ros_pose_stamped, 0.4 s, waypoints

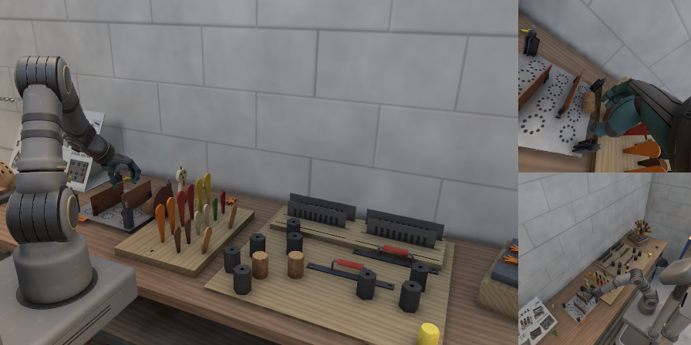R 490 206 144, 8 3 -100, 94 -34 6, 46, tips 13 11 105, 18 70 106, 3 68 106. Base. Camera -413 -654 657, 84 38 -38, 42 -91 1
pose: {position: {x: 0.4904, y: 0.2056, z: 0.1437}, orientation: {x: 0.818, y: 0.573, z: 0.040, w: 0.009}}
gripper: {position: 0.0456}
thumb: {thumb_x: 0.0126, thumb_y: 0.0105, thumb_z: 0.1050}
index: {index_x: 0.0185, index_y: 0.0699, index_z: 0.1060}
middle: {middle_x: 0.0029, middle_y: 0.0676, middle_z: 0.1056}
base: {forward: 0.0000, left: 0.0000, turn_left: 0.000}

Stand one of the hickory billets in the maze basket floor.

pose: {position: {x: 0.5098, y: 0.1949, z: 0.1435}, orientation: {x: 0.925, y: 0.350, z: 0.147, w: 0.017}}
gripper: {position: 0.0552}
thumb: {thumb_x: 0.0125, thumb_y: 0.0056, thumb_z: 0.1043}
index: {index_x: 0.0179, index_y: 0.0735, index_z: 0.1051}
middle: {middle_x: 0.0036, middle_y: 0.0734, middle_z: 0.1052}
base: {forward: 0.0000, left: 0.0002, turn_left: 0.000}
